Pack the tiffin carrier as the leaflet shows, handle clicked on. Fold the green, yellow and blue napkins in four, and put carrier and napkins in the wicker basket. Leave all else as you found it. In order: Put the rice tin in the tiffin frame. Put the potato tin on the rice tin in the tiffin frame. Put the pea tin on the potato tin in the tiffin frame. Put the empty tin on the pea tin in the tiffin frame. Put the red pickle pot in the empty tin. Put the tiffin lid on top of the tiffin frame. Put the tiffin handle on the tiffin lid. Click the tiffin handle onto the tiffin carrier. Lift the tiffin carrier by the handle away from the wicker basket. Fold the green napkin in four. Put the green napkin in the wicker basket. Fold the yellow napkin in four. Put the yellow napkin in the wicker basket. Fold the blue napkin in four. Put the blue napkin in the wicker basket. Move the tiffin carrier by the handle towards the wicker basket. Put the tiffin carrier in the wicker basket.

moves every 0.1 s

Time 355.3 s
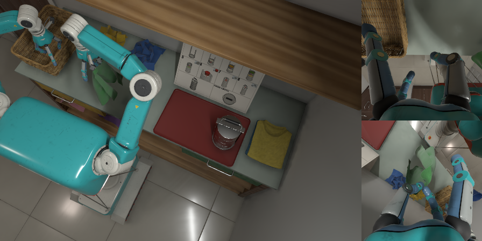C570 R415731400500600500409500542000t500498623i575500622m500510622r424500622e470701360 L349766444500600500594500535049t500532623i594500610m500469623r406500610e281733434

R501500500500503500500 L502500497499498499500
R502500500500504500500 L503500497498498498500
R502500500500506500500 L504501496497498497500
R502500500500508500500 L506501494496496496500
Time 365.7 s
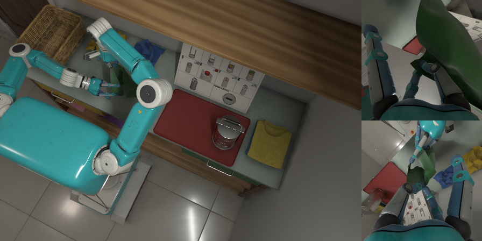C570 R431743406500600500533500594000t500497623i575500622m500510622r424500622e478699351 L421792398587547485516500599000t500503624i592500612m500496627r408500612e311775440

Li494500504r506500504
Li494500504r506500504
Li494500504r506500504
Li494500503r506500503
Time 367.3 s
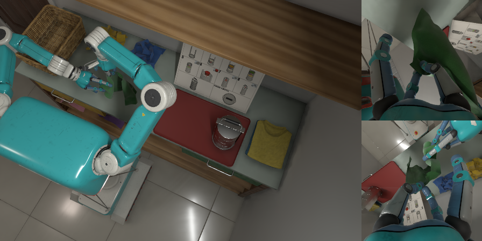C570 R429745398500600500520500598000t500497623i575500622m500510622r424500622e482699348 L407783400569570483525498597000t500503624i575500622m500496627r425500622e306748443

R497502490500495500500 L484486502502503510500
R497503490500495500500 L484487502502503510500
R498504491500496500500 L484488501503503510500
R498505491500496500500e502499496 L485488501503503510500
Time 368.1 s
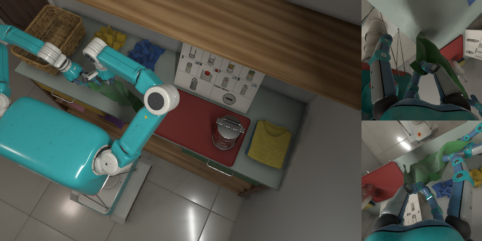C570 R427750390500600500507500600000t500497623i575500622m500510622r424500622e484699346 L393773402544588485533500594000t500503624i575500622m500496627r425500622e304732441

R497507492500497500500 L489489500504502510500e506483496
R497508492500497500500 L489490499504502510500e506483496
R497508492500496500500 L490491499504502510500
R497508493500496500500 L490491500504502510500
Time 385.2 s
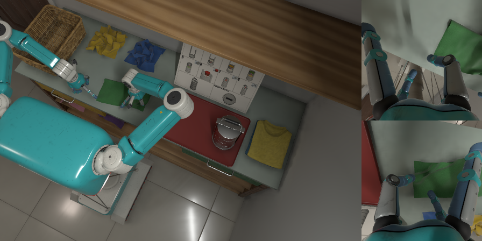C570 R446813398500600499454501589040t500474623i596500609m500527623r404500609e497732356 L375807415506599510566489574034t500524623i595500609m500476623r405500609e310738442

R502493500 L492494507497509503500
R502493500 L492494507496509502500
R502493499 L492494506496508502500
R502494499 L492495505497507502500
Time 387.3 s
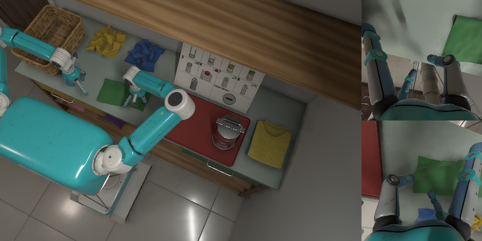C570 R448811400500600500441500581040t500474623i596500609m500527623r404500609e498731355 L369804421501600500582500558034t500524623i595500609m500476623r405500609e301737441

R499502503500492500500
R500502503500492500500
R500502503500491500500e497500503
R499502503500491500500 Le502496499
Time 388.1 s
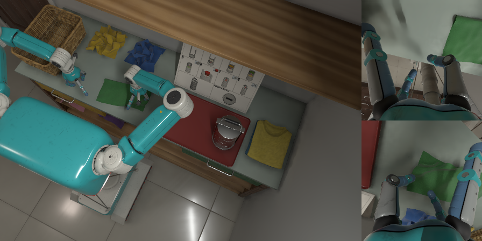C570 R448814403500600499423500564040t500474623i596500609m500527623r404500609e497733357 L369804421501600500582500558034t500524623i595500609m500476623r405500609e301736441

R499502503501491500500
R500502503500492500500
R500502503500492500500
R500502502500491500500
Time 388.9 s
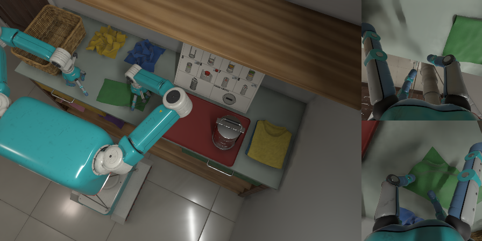C570 R448817407499600500409500542040t500474623i596500609m500527623r404500609e496737359 L369804421501600500581500558034t500524623i595500609m500476623r405500609e301736441

R500510501500492500500
R500511501500493500500
R500509501500495500500
R499507501500496500500
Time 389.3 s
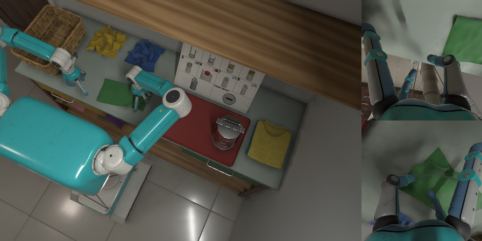C570 R448822407499600499405499532040t500474623i596500609m500527623r404500609e496740360 L369804421501600500582500558034t500524623i595500609m500476623r405500609e301736441

R499505500501497500500
R500504500501498499500
hold
R500499500500499500500
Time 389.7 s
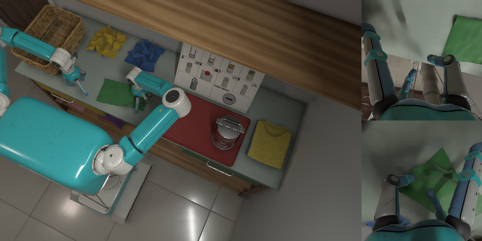C570 R448825408500600500404500529040t500474623i596500609m500527623r404500609e495742361 L369804421501600500582500558034t500524623i595500609m500476623r405500609e301736441

hold
hold
R499501499
R499503499
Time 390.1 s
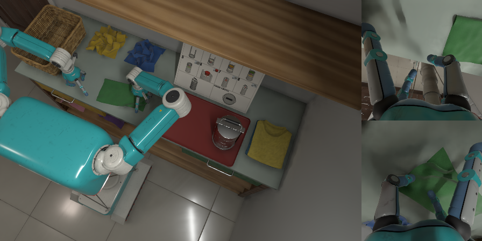C570 R448825408500600500404500528040t500474623i596500609m500527623r404500609e495742361 L369804421501600500582500558034t500524623i595500609m500476623r405500609e301736441

R499505499
R499506499
R499506499500501500500
R499504499
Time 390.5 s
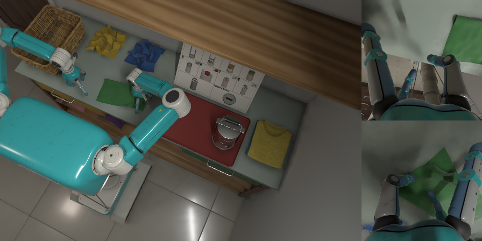C570 R448828408500600500404500529040t500474623i596500609m500527623r404500609e495744362 L369804421501600500582500558034t500524623i595500609m500476623r405500609e301736441

hold
hold
Rt500504500m500496500
Rm500495500
Rt500505500
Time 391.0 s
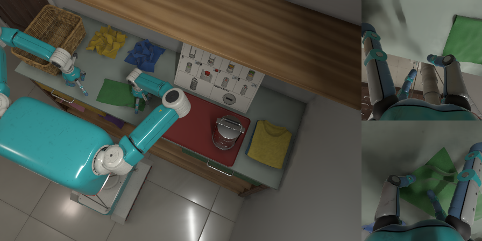C570 R448828408500600500404500529034t500476623i596500609m500524623r404500609e495744362 L369804421501600500582500558034t500524623i595500609m500476623r405500609e301736441

Rt500505500m500495500
Rt500505500m500495500
Rt500505500m500495500
Rt500505500m500495500
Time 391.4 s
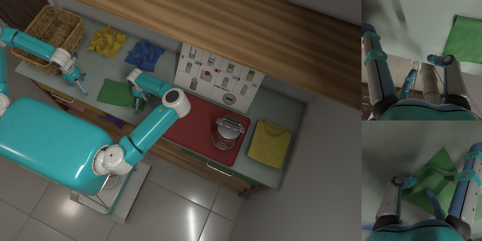C570 R448828408500600500404500529025t500481623i596500609m500520623r404500609e495744362 L369804421501600500582500558034t500524623i595500609m500476623r405500609e301736441

Rt500505500m500495500
Rt500505500m500495500
Rt500505500m500495500
Rt500505500m500495500
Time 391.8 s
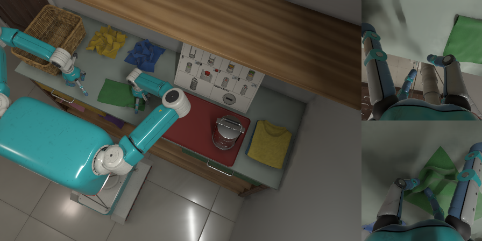C570 R448828408500600500404500529015t500487623i596500609m500516623r404500609e495744362 L369804421501600500582500558034t500524623i595500609m500476623r405500609e301736441

Rt500505500m500495500
Rt500505500m500494500
Rt500505500m500494500
Rt500506500m500499500
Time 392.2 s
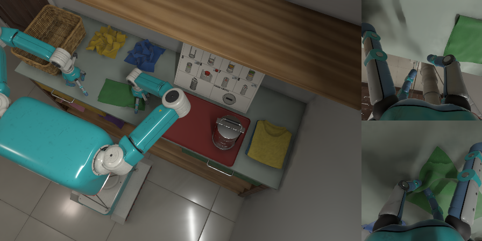C570 R447828408499600500404499529008t500491624i596500609m500513624r404500609e495744362 L369804421501600500582499558034t500524623i595500609m500476623r405500609e301736441

Rt500506499m500499499
Rt500507496m500489495
Rt500516489i498500502m500473484r502500502
Rt500524481i495500504m500462471r505500504
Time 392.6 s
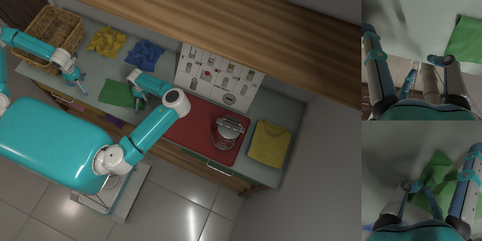C570 R448828408500600500404500529000t500496622i596500609m500509622r405500609e495744362 L369804421501600500582500558034t500524623i595500609m500476623r405500609e301736441

Rt500523481i493500505m500465469r507500505
Ri494500505r506500505
Ri495500504r505500504
Ri494500504r506500504
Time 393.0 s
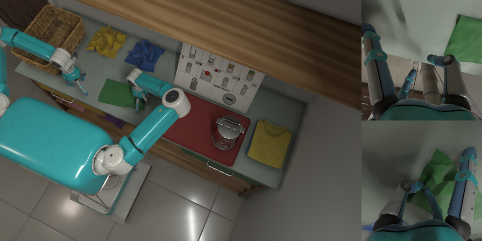C570 R448828408500600500404500529000t500496622i589500615m500509622r411500615e495744362 L369804421501600500582500558034t500524623i595500609m500476623r405500609e301736441

hold
Ri495500503
Ri494500503r505500503
R499499499i494500503r506500503
R499497499i495500503
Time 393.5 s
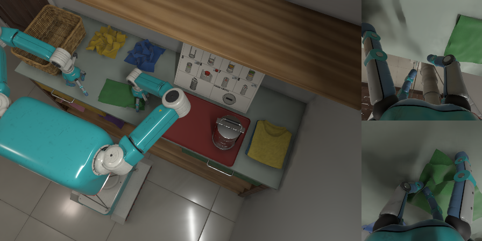C570 R448828408500600500404500529000t500496622i580500620m500509622r420500620e495744362 L369804421501600500582500558034t500524623i595500609m500476623r405500609e301736441

R498495499i495500502r504500502
R498493500i496500502r504500502
R497490500
R496489500e498493501
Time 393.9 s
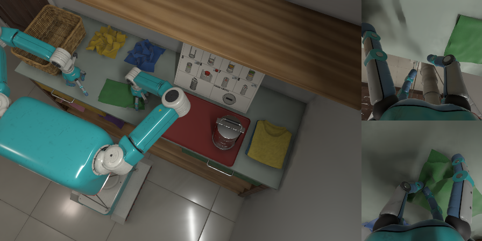C570 R447825408500600500404500529000t500496622i576500622m500508622r424500622e495743362 L369804421501600500582500558034t500524623i595500609m500476623r405500609e301736441

R495490500e496491502
R494491501e496495503
R493491501e496496503
R494490502e496496503
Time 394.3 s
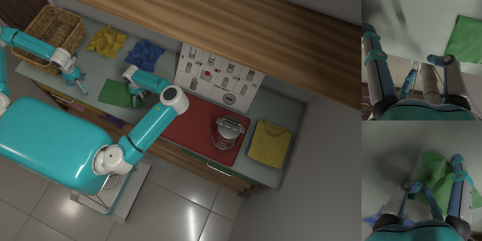C570 R444822409500600500404500529000t500496622i575500622m500508622r424500622e493739363 L369804421501600500582499558034t500524623i595500609m500476623r405500609e301736441

R493492501
R493491501
R494492501
R494493501
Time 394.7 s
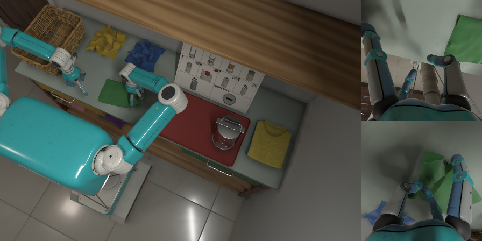C570 R442818410500600500404500529000t500496622i575500622m500508622r424500622e492738364 L369804421501600500582500558034t500524623i595500609m500476623r405500609e301736441

R495494501
R496495500
R497496500
R498497499
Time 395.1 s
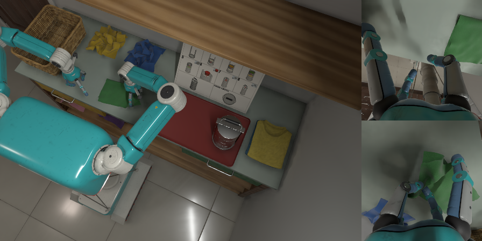C570 R440817410500600500404500529000t500496622i575500622m500508622r424500622e491738365 L369804421501600500582500558034t500524623i595500609m500476623r405500609e301736441

R499497499
hold
hold
hold
R498498500
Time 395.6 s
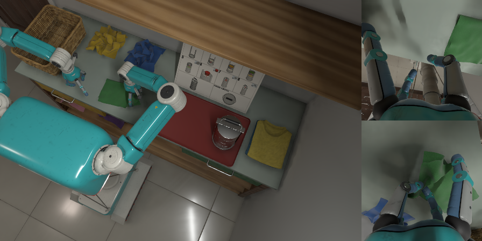C570 R440817410500600500404500529000t500496622i575500622m500508622r424500622e491737365 L369804421501600500582500558034t500524623i595500609m500476623r405500609e301736441

R497497501
R495495501
R493493501
R491492501
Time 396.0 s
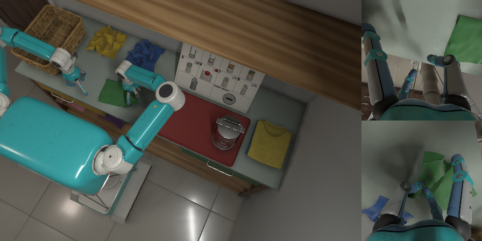C570 R438815411500600500404500529000t500496622i575500622m500508622r424500622e489737366 L369804421501600500582500558034t500524623i595500609m500476623r405500609e301736441

R490491502
R490491502
R490491502
R490491502
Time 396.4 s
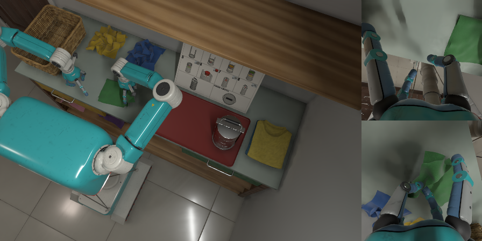C570 R433812412500600500404500529000t500496622i575500622m500508622r424500622e487735368 L369804421501600500582500558034t500524623i595500609m500476623r405500609e301736441

R489491502
R489492502
R489493503
R488493503
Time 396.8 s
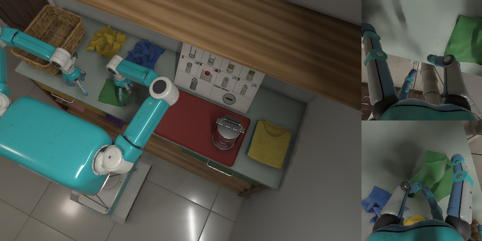C570 R429809413500600500404500529000t500496622i575500622m500508622r424500622e483734370 L369804421501600500582500558034t500524623i595500609m500476623r405500609e301736441

R488494502e490495505
R489495502
R491496502
R492495502
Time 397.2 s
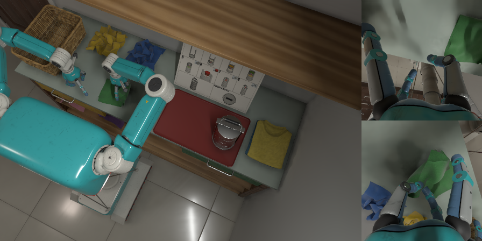C570 R424807415500600500404500529000t500496622i575500622m500508622r424500622e480733372 L369804421501600500582500558034t500524623i595500609m500476623r405500609e301736441

R493496501
R495497500
R497498500
hold
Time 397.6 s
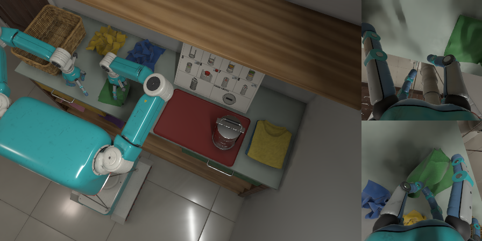C570 R423807415500600500404500529000t500496622i575500622m500508622r424500622e478733373 L369804421501600500582500558034t500524623i595500609m500476623r405500609e301736441

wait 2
R498499499
R496500500
R493501501
R492502501
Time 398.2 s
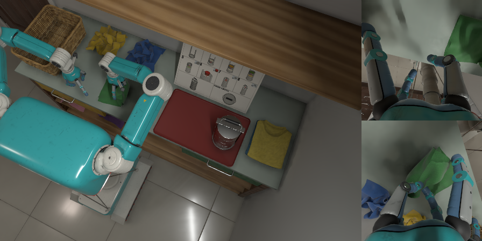C570 R421807416500600500404500529000t500496622i575500622m500508622r424500622e477733374 L369804421501600500582500558034t500524623i595500609m500476623r405500609e301736441

R490503502
R489503502
R488503502
R488503503
